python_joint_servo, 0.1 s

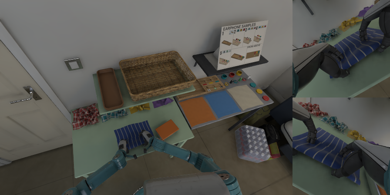R joints 32 21 -53 102 4 -65 63, 495 -44 20, 7 26 -96, 100 0 7, 61, tips 15 9 124, 21 85 126, 4 85 125. L joints 48 36 -77 108 9 -61 86, 478 81 18, 6 -26 -96, -100 -1 -7, 43, tips 15 -18 124, 21 -76 125, 4 -76 125. Torso joints 279. Base. Camera 156 110 1095, 53 -23 -81, -32 -95 6
right.servo_j([0.558, 0.371, -0.929, 1.785, 0.073, -1.126, 1.103])
right.gripper.move(0.061)
right.move_thumb(0.015, 0.009, 0.124)
right.move_index(0.021, 0.085, 0.126)
right.move_middle(0.004, 0.085, 0.125)
left.servo_j([0.837, 0.631, -1.339, 1.888, 0.149, -1.065, 1.499])
left.gripper.move(0.043)
left.move_thumb(0.015, -0.018, 0.124)
left.move_index(0.021, -0.076, 0.125)
left.move_middle(0.004, -0.076, 0.125)
torso.move(0.279)
base.move(0.000, 0.000, 0.000)

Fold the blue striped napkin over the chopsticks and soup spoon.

right.servo_j([0.553, 0.369, -0.931, 1.773, 0.067, -1.113, 1.105])
right.gripper.move(0.062)
left.servo_j([0.832, 0.629, -1.339, 1.880, 0.143, -1.057, 1.500])
left.move_thumb(0.015, -0.017, 0.124)
left.move_middle(0.004, -0.077, 0.125)
